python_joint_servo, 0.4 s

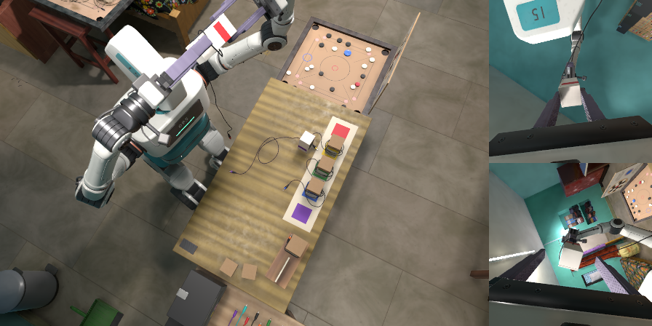R joints 145 23 -72 58 -20 60 105, 300 53 799, 0 100 -4, -52 -3 -85, 126. L joints 127 33 -28 56 -48 86 -148, 300 147 795, 0 -100 4, 78 -2 -62, 48. Torso joints 332. Base. Camera 719 -214 1416, -26 20 -95, 77 64 -7
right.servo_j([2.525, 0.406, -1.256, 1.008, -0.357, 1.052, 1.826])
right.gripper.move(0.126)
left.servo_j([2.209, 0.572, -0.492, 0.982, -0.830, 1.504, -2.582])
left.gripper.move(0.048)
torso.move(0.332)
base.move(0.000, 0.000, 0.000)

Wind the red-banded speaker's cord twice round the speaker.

right.servo_j([2.464, 0.379, -1.120, 1.000, -0.497, 1.084, 1.218])
left.servo_j([2.225, 0.610, -0.580, 0.992, -0.748, 1.463, -1.937])
left.gripper.move(0.038)
